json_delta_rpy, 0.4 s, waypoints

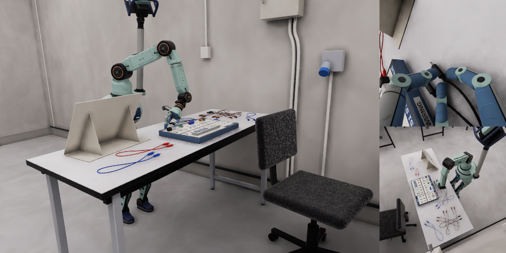R 395 -1 767, 1 -74 -67, -2 67 -74, 17, tips 0 -18 147, 15 6 146, -15 6 146. Base. Camera 1603 -1239 1174, -62 75 -23, 78 63 -3

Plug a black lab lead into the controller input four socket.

{"arm": {"position": {"x": -0.2, "y": -1.1, "z": -2.0}, "rotation": {"roll": 0.0, "pitch": 0.1, "yaw": 0.0}, "grip": 0.00, "thumb": {"thumb_x": 0.0, "thumb_y": 0.0, "thumb_z": 0.1}, "index": {"index_x": -18.3, "index_y": -8.1, "index_z": -10.2}, "middle": {"middle_x": 18.2, "middle_y": -8.4, "middle_z": -10.2}}}
